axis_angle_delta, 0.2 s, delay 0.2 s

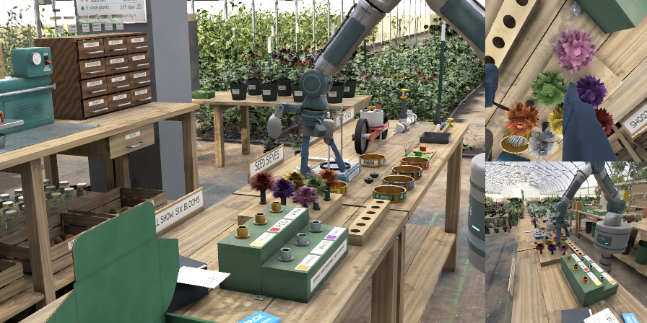R 577 -190 167, 11 -1 -99, 99 -1 11, 90. Base. Camera 642 1566 613, 6 -97 -23, -100 -6 -3

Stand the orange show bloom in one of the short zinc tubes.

position: -1.7 -10.4 -0.3; rotation: 0.01 -0.08 -1.00 16.0
base: 0.0 0.0 0.0
